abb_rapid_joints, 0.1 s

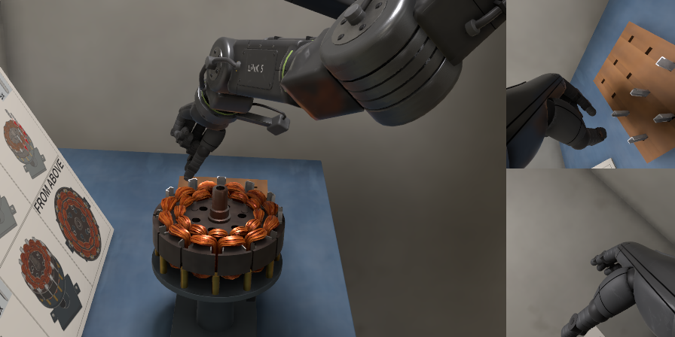R joints 4 0 -7 104 44 -14 50, 587 -85 389, 58 81 12, 81 -59 5, 81, tips 13 -10 103, 18 89 104, 3 90 105, -11 90 102, -24 88 86. L joints 42 21 -83 80 34 -38 -20, 487 -4 95, 38 18 -91, -14 98 14, 11, tips 13 -23 104, 13 -55 105, 6 -37 63, -8 -34 55, -17 -32 50. Torso joints 915. Base. Camera 363 899 572, 3 -89 -46, -100 -7 6
T_ROB_R: MoveAbsJ [4.3,-0.3,-7.3,103.5,43.8,-14.2,50.4], vmax, fine, tool0;
T_ROB_R: g_MoveTo 80.6;
T_ROB_R: Set_thumb [12.5,-10.4,103.3];
T_ROB_R: Set_index [17.8,89.0,104.3];
T_ROB_R: Set_middle [3.3,89.6,105.3];
T_ROB_R: Set_ring [-10.6,89.9,102.2];
T_ROB_R: Set_little [-23.6,87.9,85.8];
T_ROB_L: MoveAbsJ [42.4,21.1,-82.9,80.3,33.6,-38.1,-20.4], vmax, fine, tool0;
T_ROB_L: g_MoveTo 10.6;
T_ROB_L: Set_thumb [12.8,-22.8,104.5];
T_ROB_L: Set_index [12.7,-55.2,105.0];
T_ROB_L: Set_middle [5.6,-36.9,62.7];
T_ROB_L: Set_ring [-8.0,-33.7,55.3];
T_ROB_L: Set_little [-17.5,-32.4,49.7];
Set_torso [915.2];
Set_base [0.0,0.0,0.0];

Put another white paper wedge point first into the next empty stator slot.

T_ROB_R: MoveAbsJ [4.3,-0.2,-7.3,103.5,43.9,-14.1,50.4], vmax, fine, tool0;
T_ROB_L: MoveAbsJ [42.3,17.6,-85.8,72.3,37.6,-31.7,-26.7], vmax, fine, tool0;
T_ROB_L: Set_thumb [13.3,-23.6,104.5];
T_ROB_L: Set_index [12.6,-55.1,105.0];
T_ROB_L: Set_middle [5.5,-37.0,62.8];
T_ROB_L: Set_ring [-8.0,-33.8,55.4];
T_ROB_L: Set_little [-17.3,-32.6,50.0];
Set_base [-0.2,-0.1,0.0];
